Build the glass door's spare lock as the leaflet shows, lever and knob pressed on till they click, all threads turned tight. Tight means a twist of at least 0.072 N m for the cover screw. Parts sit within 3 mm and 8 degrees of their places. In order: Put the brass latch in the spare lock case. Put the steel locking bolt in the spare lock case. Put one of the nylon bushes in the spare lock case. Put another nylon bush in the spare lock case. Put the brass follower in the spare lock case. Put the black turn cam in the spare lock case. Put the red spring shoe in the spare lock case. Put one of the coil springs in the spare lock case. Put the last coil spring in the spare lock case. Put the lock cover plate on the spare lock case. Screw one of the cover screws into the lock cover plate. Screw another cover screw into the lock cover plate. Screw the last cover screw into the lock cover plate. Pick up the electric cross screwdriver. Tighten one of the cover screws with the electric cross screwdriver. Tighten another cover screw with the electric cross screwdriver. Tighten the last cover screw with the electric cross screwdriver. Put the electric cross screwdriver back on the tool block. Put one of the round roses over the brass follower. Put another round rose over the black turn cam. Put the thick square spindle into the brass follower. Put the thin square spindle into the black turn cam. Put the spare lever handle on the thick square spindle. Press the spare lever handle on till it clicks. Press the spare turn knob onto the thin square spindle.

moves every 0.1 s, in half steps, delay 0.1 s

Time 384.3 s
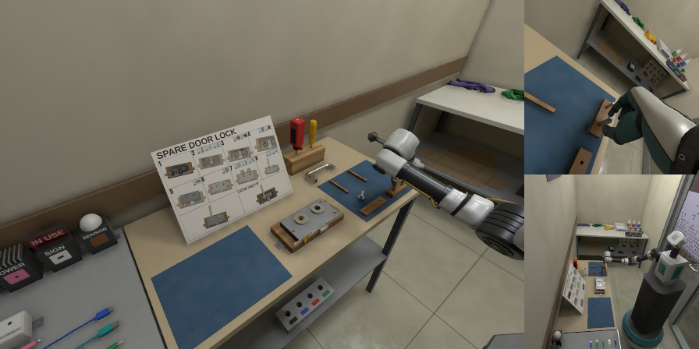C538 R621647422501600500582499558007t515532625i515563626m507543575r490540566l478539560e635614335

Rt500505500i501493500
Rt500505500
Rt500505500i501494500
Rt500502499i500496499
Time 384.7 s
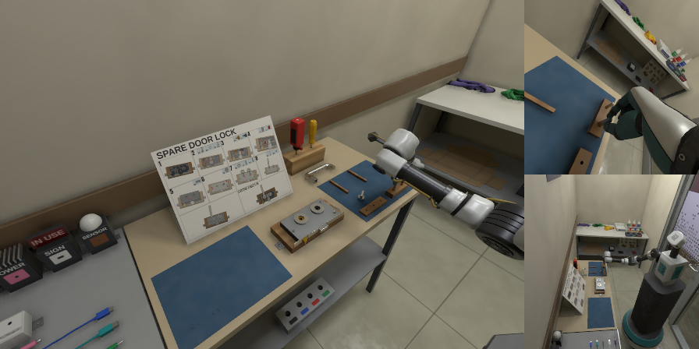C538 R621647422501600500582499558000t515537625i516557626m507543575r490540566l478539560e635614335

Rt500507497i501491497m500500498r500500498l501500499
Rt501513495i502486494m500500497r500500497l501500497
Rt502515494i503486494m500500497
Rt502516495i503486495m500500497r500500497l501500497
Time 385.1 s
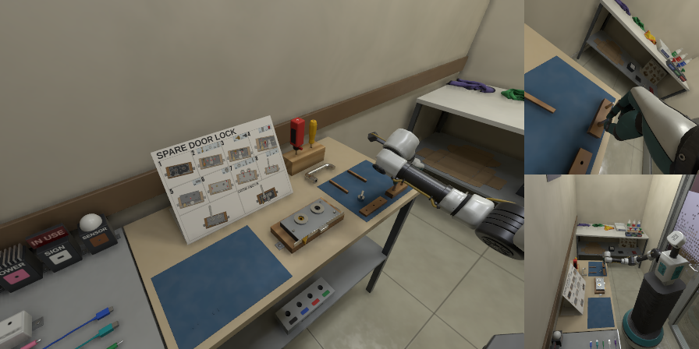C538 R621647422501600500582499558000t515537624i516555625m507543572r490540564l479539558e635614335

Rt502515495m500500497r500500497l501500497
Rm500500497
Ri501485494m500500497r500500497l500500498
hold
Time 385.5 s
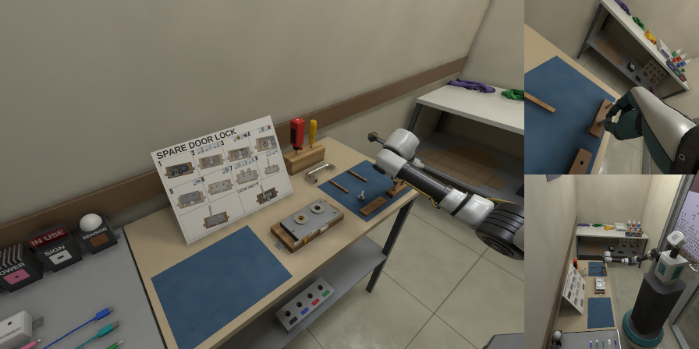C538 R621647422501600500582499558000t515539624i518556626m507543569r491540561l480539555e635614335

Rm500500497r500500497l500501498
R499496498
R499490498t503514495m500500497r499501498
R500480497
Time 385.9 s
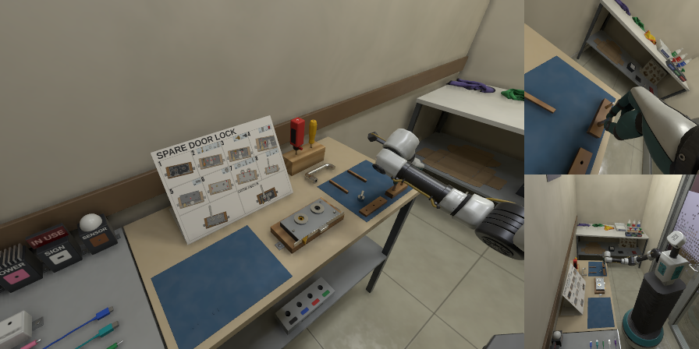C538 R621647422501600500582499558000t515538624i517556626m507543566r491540558l479540552e635614335

R502470499m500501498l500501499
R500450500
R496426498m500501499r500501499l500501499
R476422488500490500500
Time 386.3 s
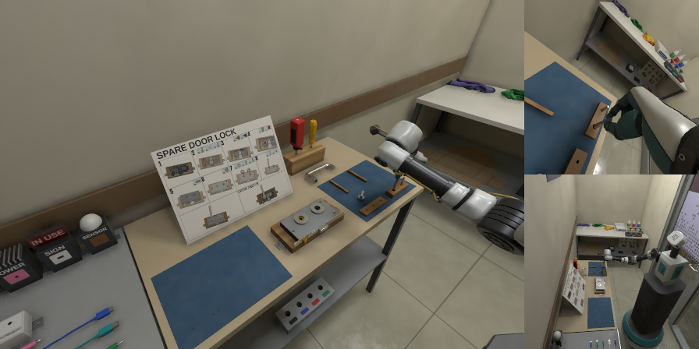C538 R621639422501600500582499558000t515538624i517556626m507544564r490541557l479541552e636612337

R442442475500472500500
R411468463500458500500r500502499l500501500
R396488457501450502500
R391498453503448500500
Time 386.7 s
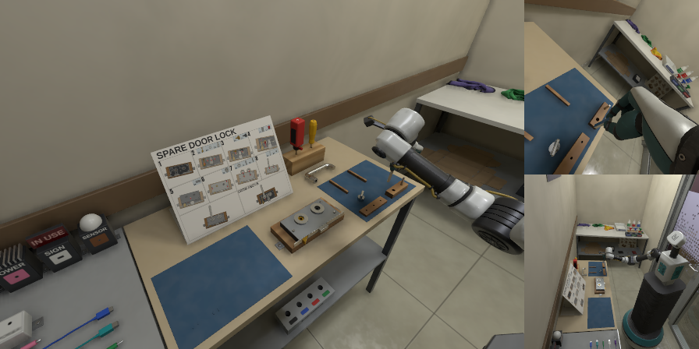C538 R608628417501600501568499573000t515538624i517556626m507545563r490542556l478542551e634612337

R390502454502448499500
R391502453500450500500
R390502454500448500500
R391502453501448502500
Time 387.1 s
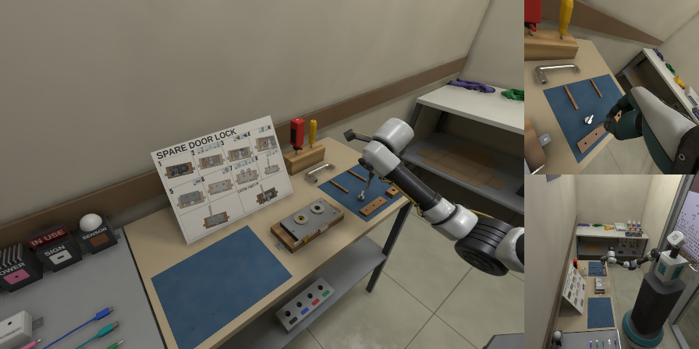C538 R586628407501600502537498593000t515538624i517556626m507545563r490543556l478542551e623620330

R390502454503448500500
R392502455503448500500
R392502455500448500500
R392502455500448500500
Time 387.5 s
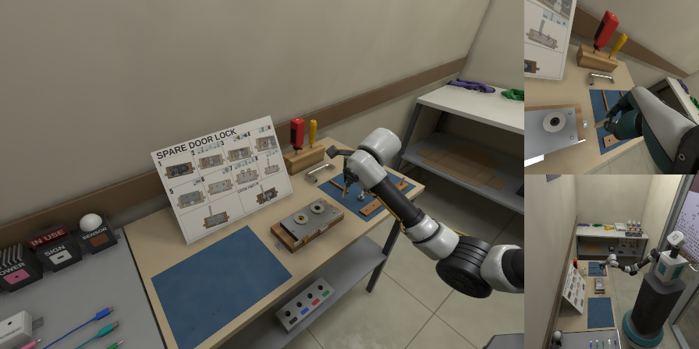C538 R561628397500600503496497600000t515538624i517556626m507545563r490543556l478542551e605625319

R392500455501448502500
R391500453501448502500
R390502454501448502500
R406506460503456500500
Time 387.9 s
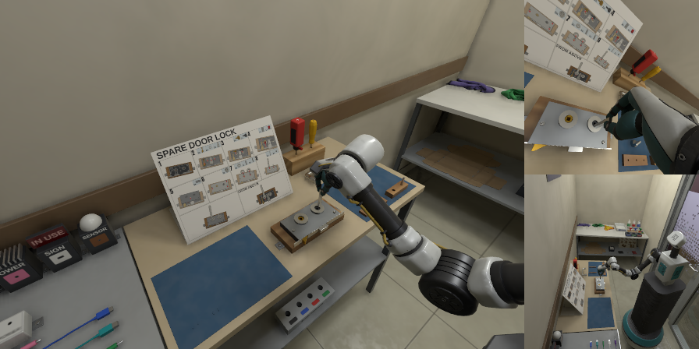C538 R542628389499600503465497594000t515538624i517556626m507545563r490543556l478542551e595625313

R433516470502468499500
R463522483500482500500
R485526493
R498522497
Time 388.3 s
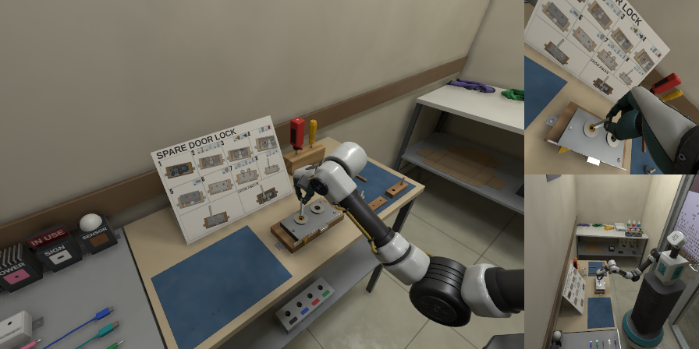C538 R529631384499600504447496585000t515538624i517556626m507545563r490543556l478542551e587624308

R500512497501500502500
hold
hold
hold
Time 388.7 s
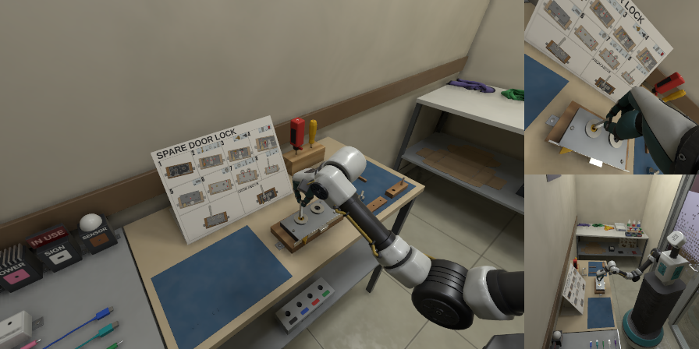C538 R529634384498600504447496585000t515538624i517556626m507545563r490543556l478542551e588625307

hold
hold
Rt504514495
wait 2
R500504497500498500500
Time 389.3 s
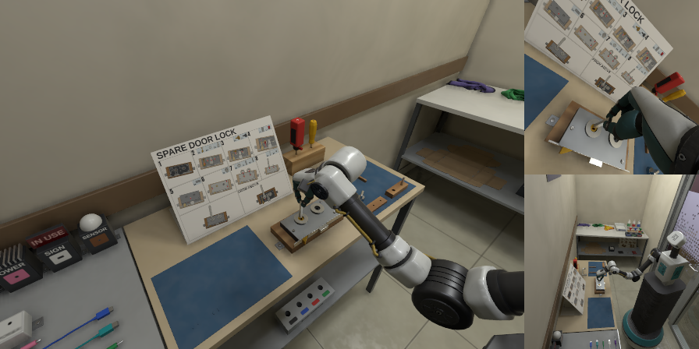C538 R529634384498600504447496585000t517538624i517556626m507545563r490543556l478542551e588625307

R502508496
R502510496497496500500
R502510496
R500508497
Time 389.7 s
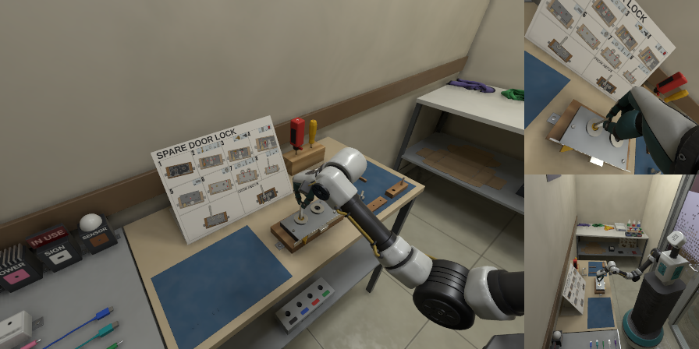C538 R530635383498600503445497583000t517538624i517556626m507545563r490543556l478542551e589625308

R500508497
R499508498
R499510498
R500510497501498502500t501514495
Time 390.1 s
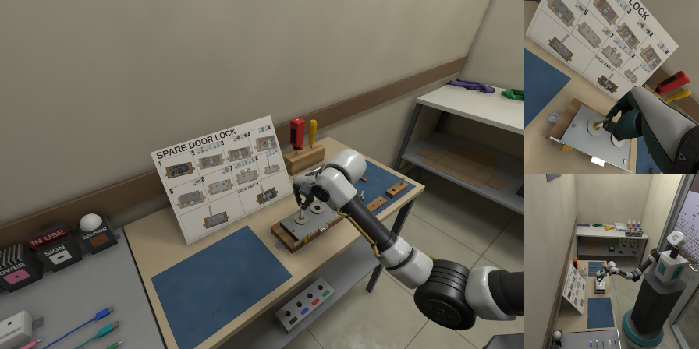C538 R530637383498600502445497583000t517538624i517556626m507545563r490543556l478542551e589625308

R500510497
R500510497500498500500
R499510498
R499510498500498500500
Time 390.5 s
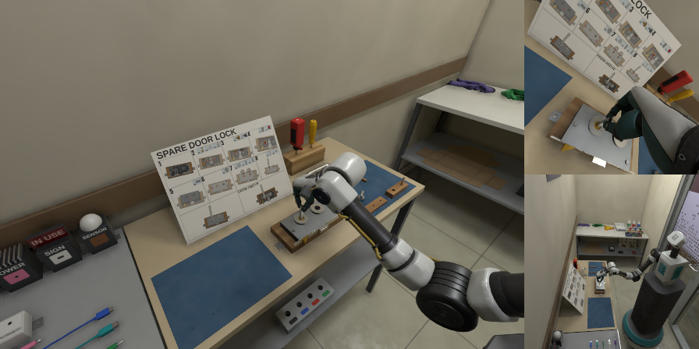C538 R530639383498600502444497583000t517538624i517556626m507545563r490543556l478542551e590626307

R500510497
R500512497
R500512497500498500500
R500512497
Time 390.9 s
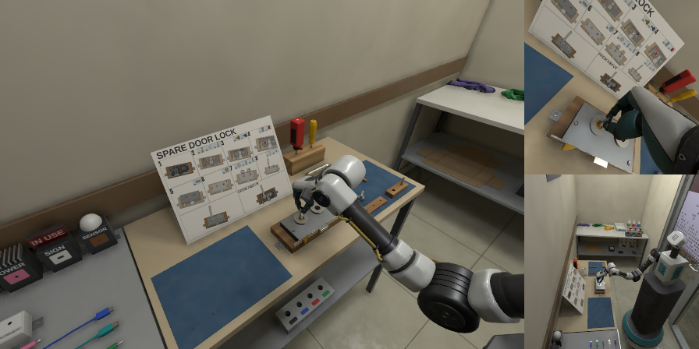C538 R530641383498600502443497582000t516538624i517556626m507545563r490543556l478542551e591627307

R500510497
R499510498502498499500
R499510498
R499512498500498500500
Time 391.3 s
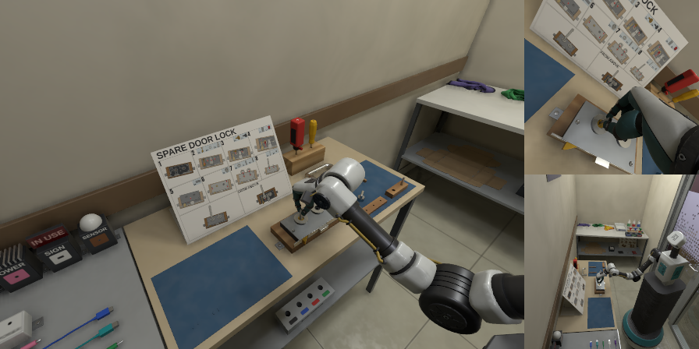C538 R530643383498600503442497581000t516538624i517556626m507545563r490543556l478542551e592627306

R500510497
R500510497
R500510497501498502500
R500510497
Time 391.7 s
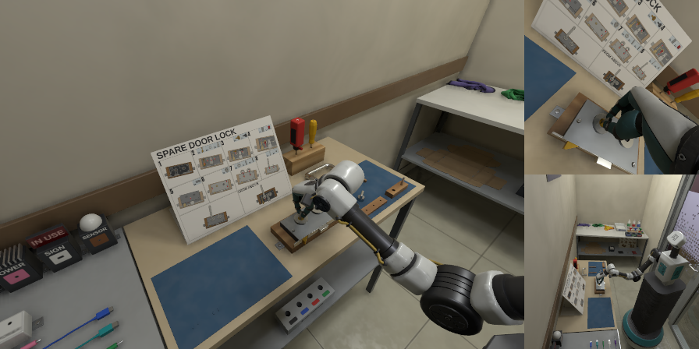C538 R530645383498600502441497581000t516538624i517556626m507545563r490543556l478542551e592628306

hold
hold
Rt500507498i501493498
Rt499500500i500499500
Rt500498500i500502500
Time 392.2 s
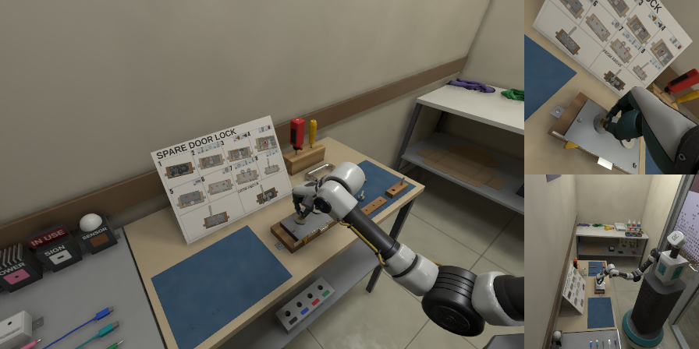C538 R530645383497600503441496581000t516538624i517556626m507545563r490543556l478542551e593628306

R499504498t501496500i500504500
R499502498t500492499i499508499m500500502r500499502l500499501
Rm500499505r500497503l501498505
Rt499495500m500499504r500498506l500499503
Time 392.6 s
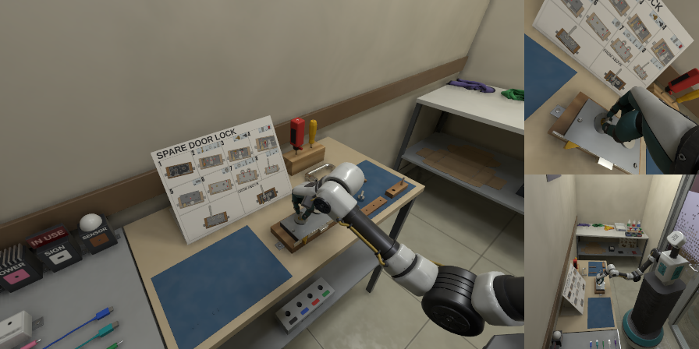C538 R530646383497600503441496581006t516532624i516562626m507545564r490542557l478541552e593628306

Rt499499500i499501500m500499506r500499504l501498505
R500496497m500500505l500499504
R500492497m499500505r500500502
R499488498r500500502l500500502
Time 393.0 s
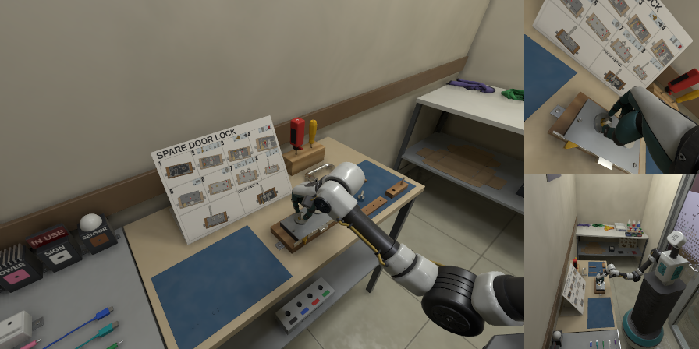C538 R530645383497600503441496581010t515529624i515565625m507543571r490540562l478539558e593628306

R499486498m500500502r500500502
R500482497r500500502l501500501
R500476497m500500501r500500502
R500468497r500500502
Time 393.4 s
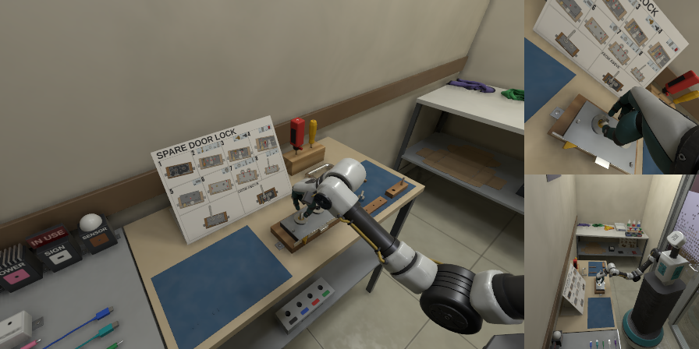C538 R530641383497600503441496581009t515529624i515564625m507543574r490540565l479539559e592627307

R499460498
R499462498
R499468498
R500478497
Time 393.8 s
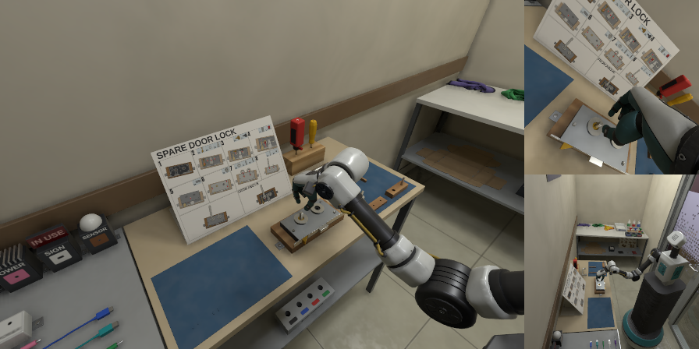C538 R530634383497600503441496581009t515529624i515564625m506543574r490540566l479539559e590626308

hold
hold
hold
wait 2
R546504519499520498500
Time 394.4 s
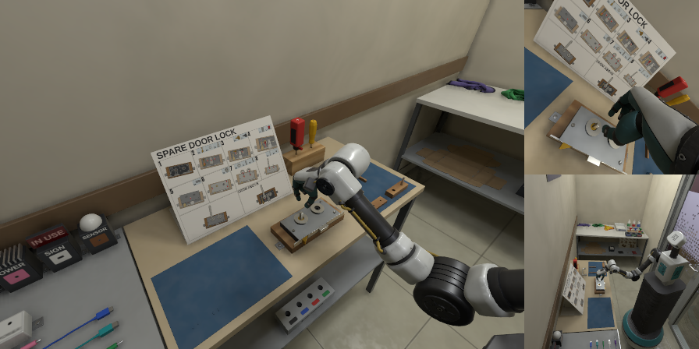C538 R530632383497600503441496581009t515529624i515564625m506543574r490540566l479539559e590625309

R590506538499540498500
R618508550500552500500
R615506549500552500500
R614508548499552498500
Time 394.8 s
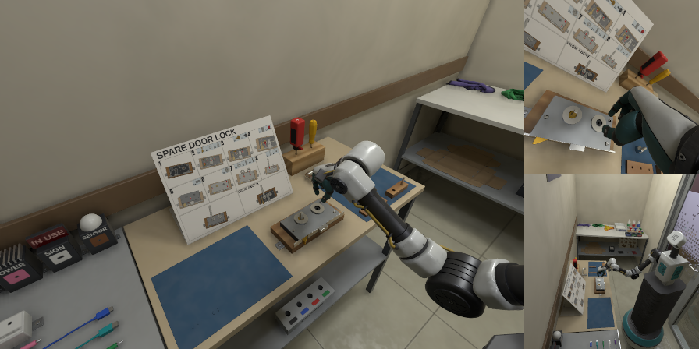C538 R547634391498600503465497593009t515529624i515564625m506543574r490540566l479539559e599627313

R611508547499552498500
R614508548499552498500
R614506548500552500500
R614508548500552500500
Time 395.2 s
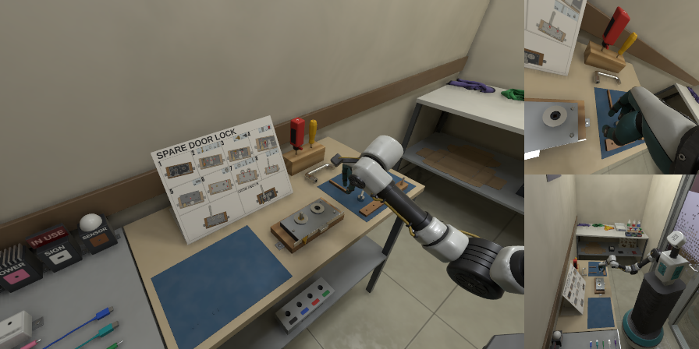C538 R571635402499600502501498600009t515529624i515564625m506543574r490540566l479539559e615626321

R614508548499552498500
R614508548499552498500
R614506548499552498500
R611506547500550500500
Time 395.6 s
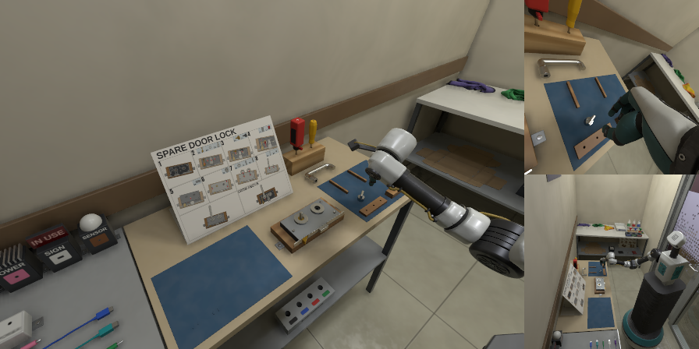C538 R597637414500600501541499591009t515529624i515564625m506543574r490540566l479539559e634619331

R614506548500552500500
R615508549499552498500
R610506546499550498500
R590504538500540500500
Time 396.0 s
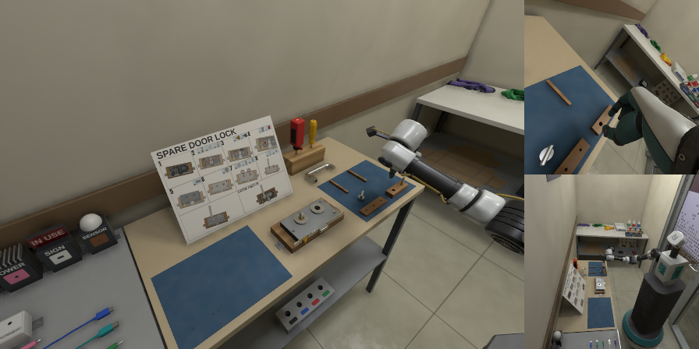C538 R617638423500600500567500574009t515529624i515564625m506543574r490540566l479539559e640612336

R563504525502530499500
R542504516502520499500
R527502510499512498500
R514500505500506500500
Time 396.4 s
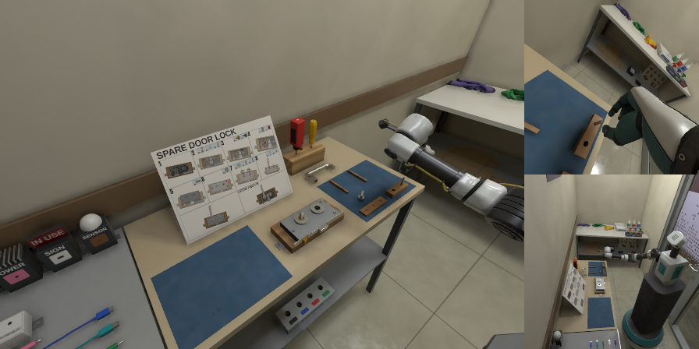C538 R630639429500600500581500559009t515529624i515564625m506543574r490540566l479539559e641607340

hold
hold
hold
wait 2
R500514497
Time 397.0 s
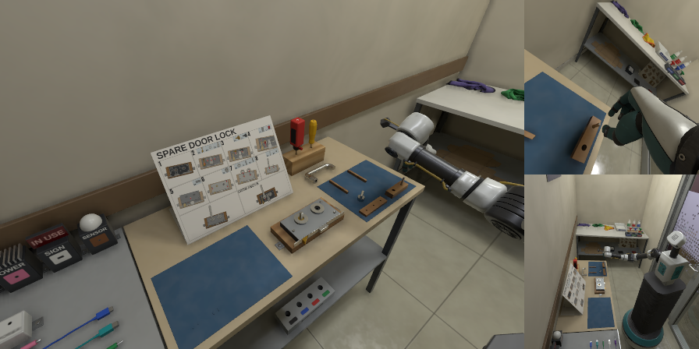C538 R631639429500600500582500558009t515529624i515564625m506543574r490540566l479539559e641607340

R500526497
R499534496
R500532497
R500530497
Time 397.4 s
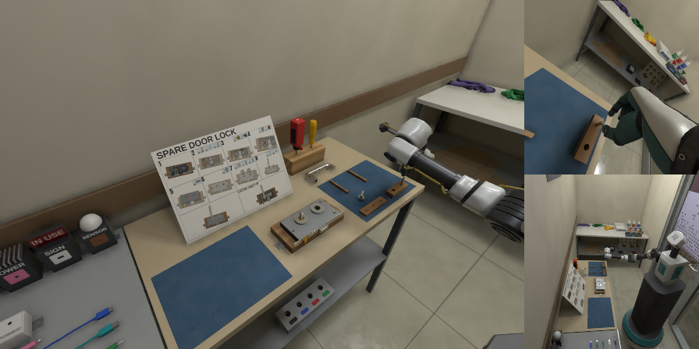C538 R631644429500600500582500558009t515529624i515564625m506543574r490540566l479539559e640608339

R499524498
R499518498
R499516498
R499512498
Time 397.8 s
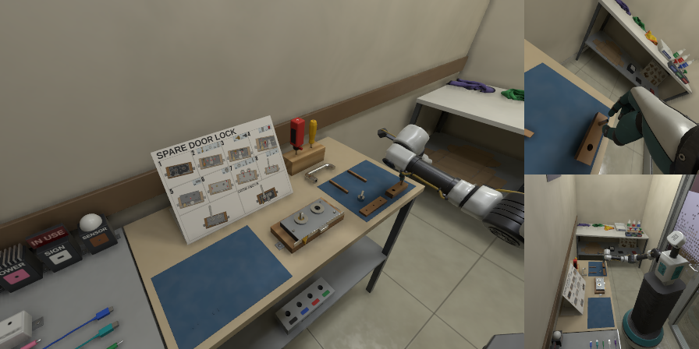C538 R631648429500600500582500558009t515529624i515564625m506543574r490540566l479539559e639610338

R499510498
hold
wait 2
R500500497
Rt500504500i501495500
